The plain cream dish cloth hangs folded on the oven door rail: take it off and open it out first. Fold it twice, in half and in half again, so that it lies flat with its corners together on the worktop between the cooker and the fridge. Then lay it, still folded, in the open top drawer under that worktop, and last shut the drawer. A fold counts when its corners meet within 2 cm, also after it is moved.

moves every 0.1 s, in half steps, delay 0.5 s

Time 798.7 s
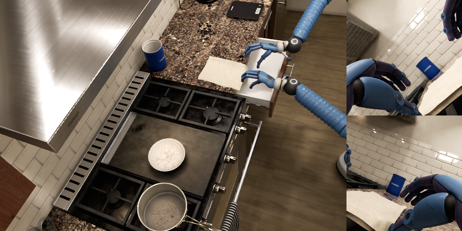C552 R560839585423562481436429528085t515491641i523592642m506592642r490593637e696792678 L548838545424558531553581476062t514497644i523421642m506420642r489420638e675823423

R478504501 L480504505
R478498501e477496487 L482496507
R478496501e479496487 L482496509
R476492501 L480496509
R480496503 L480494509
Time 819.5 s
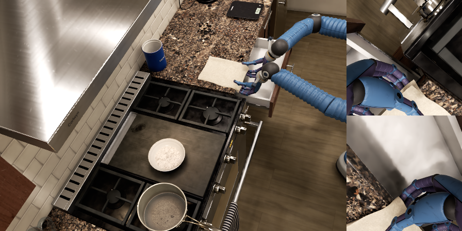C552 R551845581407531519529595487054t514507644i523576642m506576642r490577637e667844657 L536844548417533545470406513054t515493644i523424642m506424642r490424638e663809447

R500490500502500506500t500501500i500499500m500499500r500498500 L500490500502500506500t500497500i500502500m500501500r500504500
R500490500502500504500t500496500i500499501m500497501r500499500 L500490500502500506500t500489501i499506499m500503499
R500490500502500504500 L500490500502500504500t500499500i500502500m500502500r500501500
R498490500502500504500t500500499i500499500m500499500r500499500 L500490500502500504500t500499500i500502500r500502500
R498492502502500504500t500501500i500498500m500498500 L498490500502500504500t500494500i500506499m500504500r500504500
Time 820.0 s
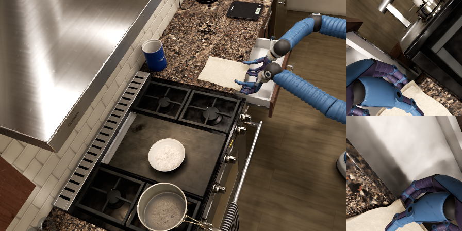C552 R552841581405525520523597489039t515517645i523570641m506572641r490570637e667843657 L536842547415527546475404511045t515487645i523428642m506426642r490428638e663808443

R498492502502500504500t500504500i500497499r500496500 L496490500502500506500t500487500i499510498m500504499
R498492500502500504500t500501500i500499500m500499500r500499500 L494490502502500506500t501481500i499514497m500506499r500503500
R498490500502500504500t500503500i500499500m500499500r500498500 L492488502t500508499i500504500m500501500r500498500
Rt500499500m500498500r500501500
R502494500500500502500t500499500 L504494498502500502500
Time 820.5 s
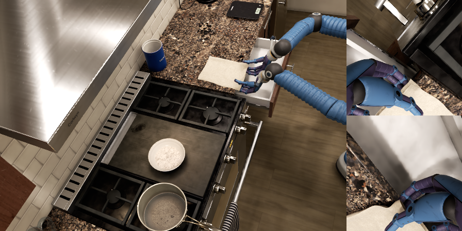C552 R551840581404521520519598491039t515515644i523569642m506570642r490569637e668843657 L536840548414523546479403509038t515483645i523430642m506430642r490432638e663808442

Rm500499500 Lm500499501
L504496498
hold
hold
L504496500
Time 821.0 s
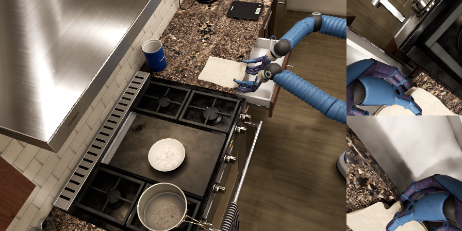C552 R550839582404518521517598493034t515517644i523566642m506567642r490567637e668843658 L534839548414521547481402508032t515481645i523435642m506434641r490433638e663808443

L504496502
hold
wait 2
R504496496506502498500
R506496492512502495500 L504496498500502500500
R506496490516502493500 L502496496500504500500
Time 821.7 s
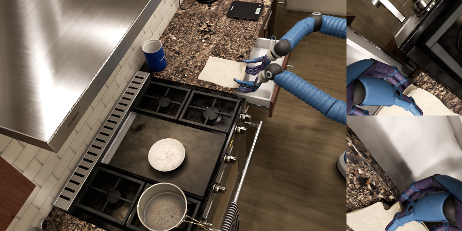C552 R550839582404518521516598493035t515516644i523566642m506566642r490567637e668843658 L534839548414520547482402508034t515483644i523434642m506434642r490433638e663808442

R506496492516504493500 L502494496500504500500
R508496492516504493500 L504494498500504500500
R508496492516502495500 L504496500502504500500
R508498492516502495500
R506496494514504495500 L502496498500502502500
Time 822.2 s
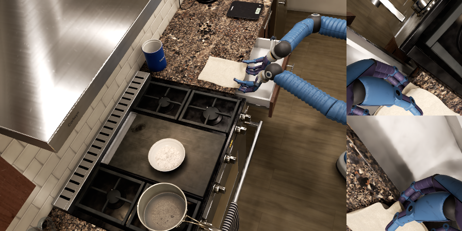C552 R550839581404518522518598497035t515516644i523566642m506566642r490567637e666844656 L534839549414520547482402508034t515483644i523434642m506434642r490433638e663809442

R504496496508502496500 L504494498500502502500
hold
hold
hold
R502496500502498502500t500502500m500499500r500497500 L502496500t500499500m500501500r500501500
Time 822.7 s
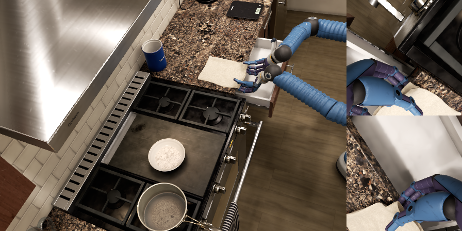C552 R552839580406520528524596512035t515516644i523566642m506566642r490567637e661845651 L534839548416520550482402508034t515483644i523434642m506434642r490433638e663809441

R500494500502496506500t500507500i500497499m500498499r500494500 L502496500502500502500i500501500m500502500
R498494502502496506500t500501500i500501500m500499500r500498500 L504496500502500504500t500496501r500505500
R498494502502494506500t500505501i500497500m500498500r500497500 L504496498502500506500t500499500r500502500
R498494502502494506500t500498500i500499501m500499501r500502500 Lt500498500i500501500r500503500
R500494502500496506500 L502496498502500504500t500493500i500503499m500502499r500503500
R500496502500498504500 Lt500499500i501500500m500501500r500500499
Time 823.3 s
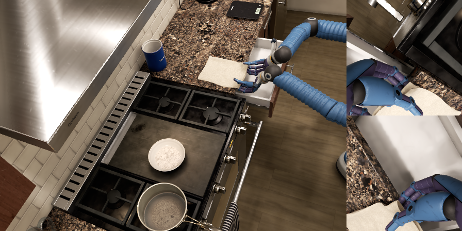C552 R552839580406520528525596515033t515517644i523566642m506566642r490566637e660845650 L534839548416519551482402508034t515483644i523434642m506434642r490434638e663810441

R502496500 Lt500502500i500500501r500498500
Li500499501r500497500
hold
hold
hold
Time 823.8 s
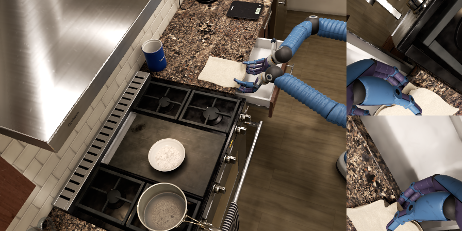C552 R551839580404515524519597517029t515520645i523564642m506564642r490564637e662844653 L534839549416515551486401506028t515479645i523436642m506436642r490438638e663810439

L504494496
hold
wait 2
R506498498496504500500
R510498496492508500500 L504496500498500498500
R512498493490508500500
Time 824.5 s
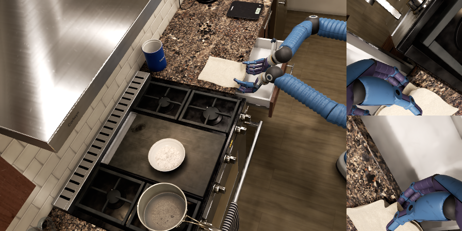C552 R550839580404514524519597517030t515519644i523564642m506564643r490565637e663844653 L534838548415515551486401506030t515481645i523436642m506436642r490436637e663811439

R510498496490508500500t500502500i500498500m500498500r500498500 L504496498500500498500t500499500i500502500m500502500r500502500
R508500498t500503500i500498499m500498499r500495500 L502498498t500498500m500501500r500504500
R506500500t500510500i500495498m500497498r500493500 L502500498t500492500i500505498m500502499r500506500
R504502500t500502500i500497500m500497500r500498500 L504502498t500498500i500503500m500503500r500502500
R504502500t500502500i500500501m500499500r500498500 L506502498t500497499i500504500m500505500r500503500
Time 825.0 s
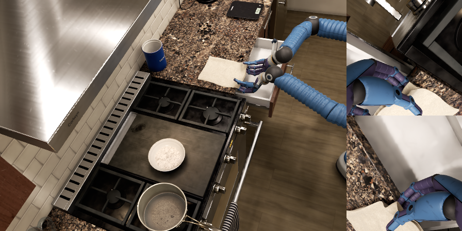C552 R551839580405515526519597514030t515519644i523564642m506564643r490565637e662845652 L534839548416516551485401506030t515481645i523436642m506436642r490436637e663810439

Rt500508500i500496499m500497500r500497500 L504500498t500498500i500503501
R504500500t500503499i500499500m500498500 L504500498t500493500i500503499m500501499r500505500
R504502498t500503500i500496501m500496501r500497500 L504500498t501483499i499508497m500504498r500505500
R504502498t500501499m500496500r500496500 L504502498t501475497i498512495m500506497
R504502500t500503500i500496500m500495500 L504502498t501477497i498511496m500507498r500504500
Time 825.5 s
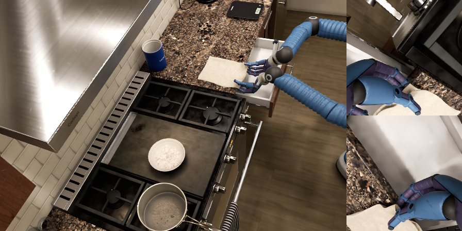C552 R553841580406516529519598509020t515525645i523560642m506560642r490559637e662845652 L534840548416517551484401507021t515476645i523441642m506440642r490440638e663811439

R504502500t500504500i500494500m500495500r500496500 L504502500t501480497i498512497m500508499r500505500
R504502500t500505499m500495500r500495500 L504502500t502480497r500505500
R504500498i500495500m500495500r500495500 Lt502480496i499514495m499507498r500504500
R502498498t500504499i500494499m500495500r500495500 L504500498t502478496m499507498r500503500
Rt500501500i500493499m500494500r500495500 Li498513495
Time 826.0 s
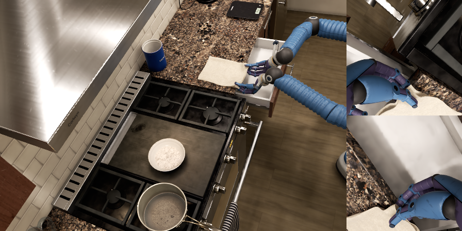C552 R553842580406516529520598509010t515530644i523556643m506555642r490554638e663846653 L535841548416517551484401507001t515463644i522447640m506446640r490447638e663811439

Ri500493499m500493499r500495500 Lt502477496i497514495m500508497r500502500
Rt500501500i499498499m500492498
Rt500508499i498495497m500496497
Rt501518498i497491495m500495496 Lt502476496r500502499
Rt502527496i497486493m499492494
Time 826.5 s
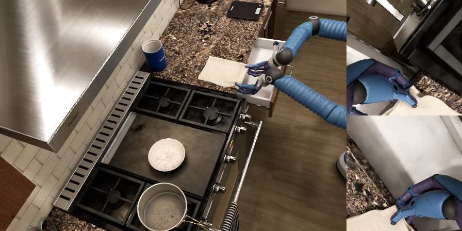C552 R553844580406516529520598509000t515534644i523550643m506550643r490546638e664846653 L535842548416517551485401506000t515463644i523449641m505449641r490453638e663812439

Rt502527496
Ri496486493 Lr500501500
Rt503526496m500490495
R502492500 L502492498
R498478502494496500500i497486493 L502482500498496500500
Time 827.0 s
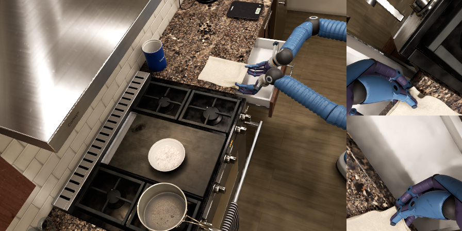C552 R553844580406516529520598509000t515533644i523547643m506548644r490542638e663846653 L535843548416517551484401507000t515463644i523450642m506450641r490454638e663812439

R494464506490492500500 L500470504498492502500
R494458508490492500500 L500460506498490502500t502479497i497512495m500506498
R494456506490492500500 L498460504500492500500t501488499i498508497m500504499
R490454506 L496456504500496500500t501490499i499507498
R488448507496498502500 L494448502500498502500
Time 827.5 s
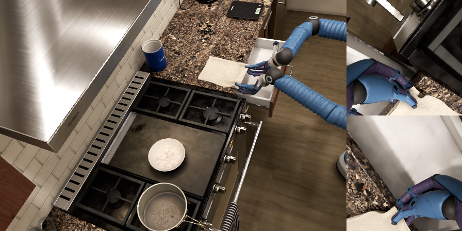C552 R553843580406516528520598508000t514535643i523547642m506548643r490543638e663846653 L535842548416517551484401507000t515463644i523450642m506450641r489455638e663812439

R490444506496500504500 L494444502
R492442506498500504500 L496444504502500502500
R494442506498500504500 L498442504
R496442504 L500442500500500502500
R498442502498500502500 L502442500
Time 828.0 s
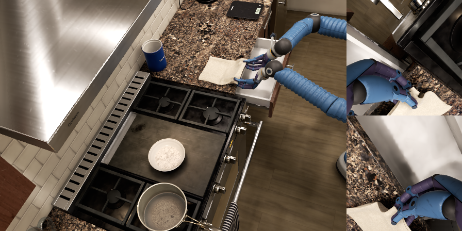C552 R550833582404518521519598502000t514535643i524546642m506548643r490543638e664842655 L533832549412517545485401507000t514464644i523450642m506450642r489455638e663806443

R500442500 L504440498
R504440500 L506440496e507464524
R506440498 L506440496e511458522
R508440496 L508438496t501487499i498507497e509466522
R508442496 L510442496t501485498i498508496m500504498
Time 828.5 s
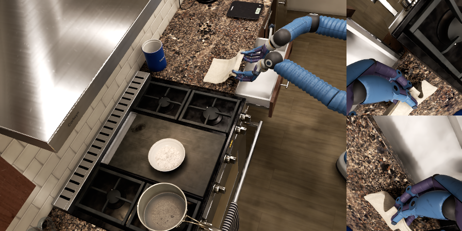C552 R547818584404516521516599500000t514535643i524546642m506548643r490543638e661839653 L532818550412515545486401506000t515464644i524450642m506450642r489455638e664799447

R506450498 L508450496t501487499i498507497
R506452498500500500500 L508452496500500500500t501489499m500503499
R510458496500500498500 L512458495500500498500
R512460495 L512462495
R510460496498500498500 L510462496500500498500e507480526
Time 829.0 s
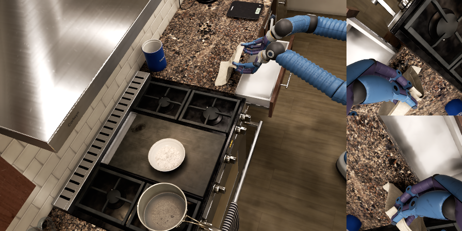C552 R548803583403516521516599499000t514535643i524546642m506548643r490543638e656836648 L533803550412515545486401506000t514464644i523450642m506450642r489455638e666788449

R510460496e496476496 L510460496498500498500e511470530
R510460496498500498500e498464502 L512458495498500498500
R512462497500500496500e500462506 L514464495
R510462498e498464502 L510464494500500498500
R508462496498500498500e498476500 L510464494500500498500
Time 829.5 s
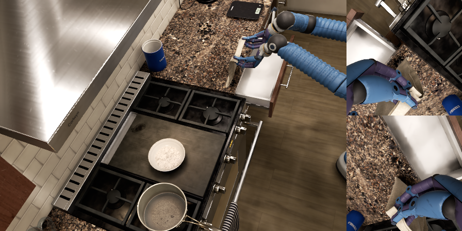C552 R549793583404517521517598499000t514535643i524546642m506548643r490543638e651833644 L534793549412516545485401506000t514464644i523450642m506450642r489455638e668782450

R506476496i495486494 L508476496500500498500
R506490498500500500500
hold
hold
Ri497486493
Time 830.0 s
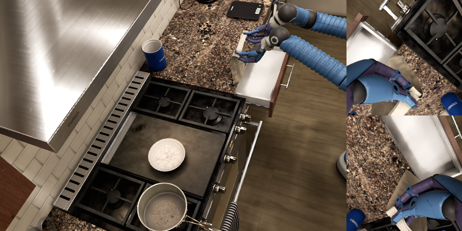C552 R551783582404520521520598498000t514535643i524546642m506548643r490543638e650824644 L536783548413519545482402508000t514464644i523450642m506450642r489455638e670775451

hold
hold
Rt503527496m499489495 L504496498
hold
hold
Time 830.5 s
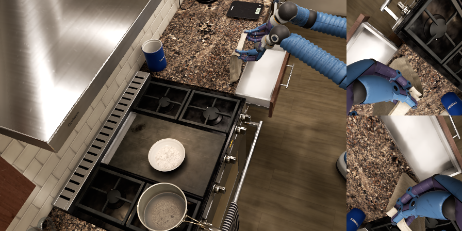C552 R552782582404521521521598497000t513535643i523546643m506548643r490543638e649822643 L536782548413520545482402508000t514464644i523450642m506450642r489455638e670773452

hold
hold
hold
hold
hold
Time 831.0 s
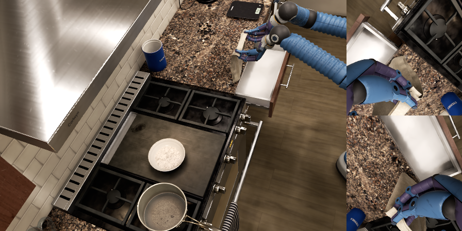C552 R552782582404521521521598497000t514535644i525545643m506548644r490543638e649822643 L536782548413520545482402508000t514464644i523450642m506450642r489455638e670773452

hold
hold
hold
hold
hold
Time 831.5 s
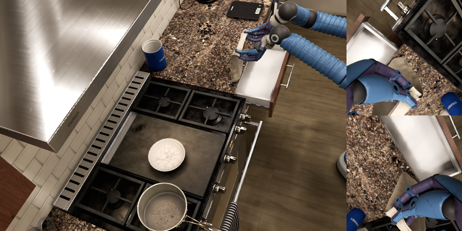C552 R552782582404521521521598497000t514535644i525545643m506548644r490543638e649822643 L536782548413520545482402508000t514464644i523450642m506450642r489455638e670773452

hold
hold
hold
hold
hold
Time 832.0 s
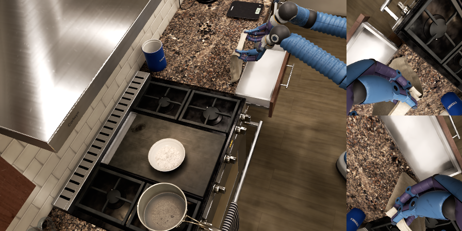C552 R552782582404521521521598497000t514535644i525545643m506548644r490543638e649822643 L536782548413520545482402508000t514464644i523450642m506450642r489455638e670773452

R502510500502500504500 L504510498502500504500
R500524500504500510500 L502524500504500510500
R496528502505500512500 L496530500505500512500
R492526504505498514500 L492526502505500514500
R488524507507498516500 L488524505507500516500
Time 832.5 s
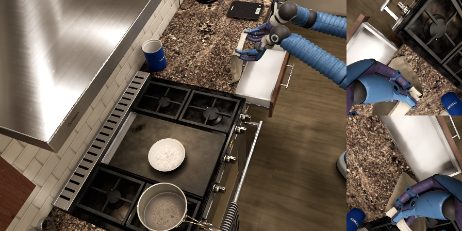C552 R552782582404521521521598497000t514535644i525545643m506548644r490543638e649822643 L536782548413520545482402508000t514464644i523450642m506450642r489455638e670773452

R484522507509498518500 L484524507509500516500t501487499m500504498
R480522509509498518500 L480520507509500518500t502485498i498508496m500505498
R476520511507498518500 L478522509507500520500t501489499i499507498m500504499
R476520511507500518500 L476522511507500518500t502486498i499508497m500504498
R476520511509500518500 L476520511509500518500t502483498i498509496m500505497
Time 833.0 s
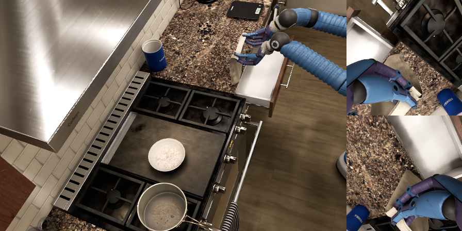C552 R550788583403512521513599501000t514535644i525545643m506548644r490543638e654825648 L535788549412511545490401505000t514464644i523450642m506450642r489455638e669777447

R478520509509498518500 L478522509509500518500t502480497i497510495m500506497
R480522509507498518500 L482520505507500518500t502478497i497512495
R486518507505498514500 L488518505505500514500t502486498i498508496m500504498
R492516504504498508500 L492516502504500508500t501489499i499507497
R494516504504500506500 L494516502504500508500
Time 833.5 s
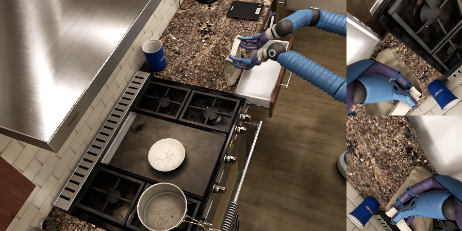C552 R543794586402493521495599509000t514535644i525546643m506548644r490543638e659828653 L527794552411492545508400497000t514464644i524451642m506451642r489455638e667784447

R494518502502500508500 L494518502502500508500
R494518502502500508500 L494520500502500506500t501487499
R494516504502498506500 L496516500504500506500t501488499
R498508502502498504500 L500508500e497530520
L504498498500500502500e497524518
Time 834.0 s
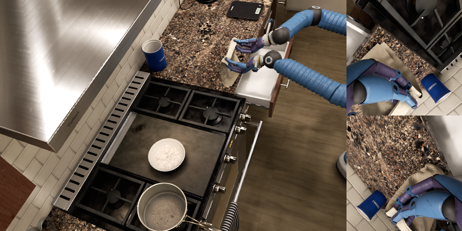C552 R538799588404481518483598514000t514536644i525546643m506548644r490543638e663830657 L523799554413480545519402492000t514464643i523450642m506450642r489455638e666790449

hold
hold
Lt501487499
Lt501486499i498508497
Lt501485498m500505498
